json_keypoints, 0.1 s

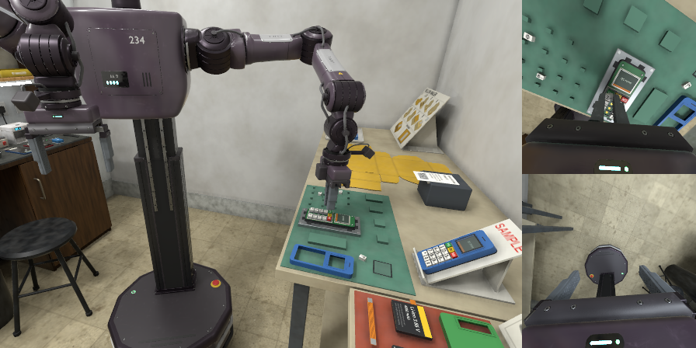R 371 -61 1058, 0 0 -100, 0 -100 0, 110. L 325 518 905, 0 0 -100, 100 -7 0, 13. Base. Camera 947 222 1276, -90 15 -40, 16 99 2
{"right": {"points": [370.7, -60.7, 1177.5, 370.5, 4.0, 1057.4, 370.5, -126.0, 1057.7]}, "left": {"points": [325.3, 518.7, 1024.6, 341.4, 517.1, 904.5, 308.2, 519.5, 904.6]}, "base": [0.0, 0.0, 0.000]}

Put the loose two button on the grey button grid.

{"right": {"points": [370.3, -60.9, 1177.6, 370.2, 4.0, 1057.5, 370.2, -126.0, 1057.7]}, "left": {"points": [332.8, 504.3, 1021.4, 346.9, 498.0, 901.5, 319.3, 509.0, 901.3]}}
